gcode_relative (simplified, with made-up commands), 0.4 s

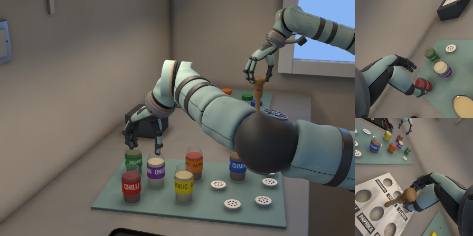R 623 -257 196, 0 0 -100, 66 75 0, 37, tips 13 15 105, 20 65 106, 6 65 106. L 697 240 138, 0 0 -100, -100 0 0, 55, tips 12 -5 104, 20 -73 106, 5 -73 105. Base. Camera 162 933 530, 51 -79 -35, -84 -54 -1

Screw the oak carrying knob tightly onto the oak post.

T1 G91 G1 X1.0 Y0.5 Z-0.2 A0.1 B0.0 C30.5 S37.5
T2 G91 G1 X0.7 Y0.5 Z-0.5 A0.0 B0.0 C0.0 S55.0
